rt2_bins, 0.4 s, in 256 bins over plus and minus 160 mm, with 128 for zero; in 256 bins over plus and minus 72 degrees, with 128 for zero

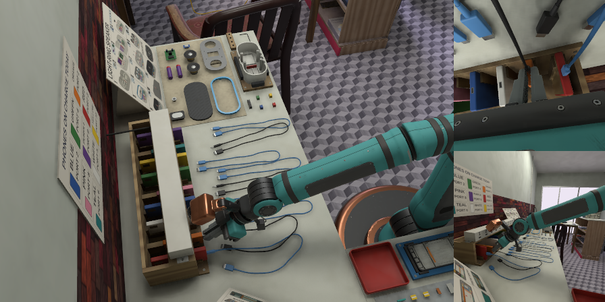R 773 -166 896, 71 -14 -69, 19 98 0, 7. Camera 889 310 1964, -21 -55 -81, -92 39 -3

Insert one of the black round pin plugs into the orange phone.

0 126 129 128 128 129 128 213
